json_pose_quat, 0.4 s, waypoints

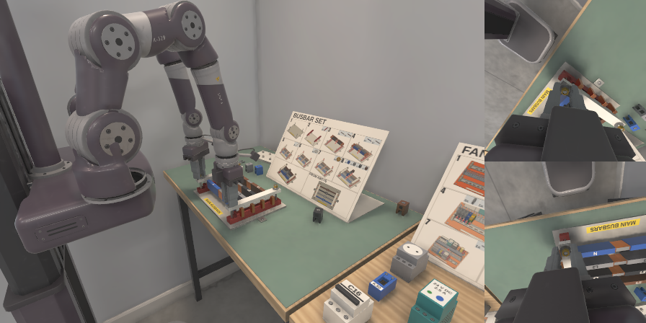R 357 -100 946, 0 1 -100, 0 100 1, 22. L 360 145 945, 0 0 -100, 89 46 0, 21. Base. Camera 33 -725 1361, 48 79 -38, 84 -53 -6
{"right": {"position": [0.357, -0.100, 0.946], "rotation": [0.000, 0.002, -1.000, -0.004], "gripper": 0.022}, "left": {"position": [0.360, 0.145, 0.945], "rotation": [0.001, 0.520, 0.854, 0.000], "gripper": 0.021}, "base": [0.000, 0.000, 0.000]}

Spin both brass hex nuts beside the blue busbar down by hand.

{"right": {"rotation": [0.001, -0.007, -1.000, -0.004], "gripper": 0.007}, "left": {"rotation": [0.000, 0.526, 0.851, 0.000], "gripper": 0.007}}
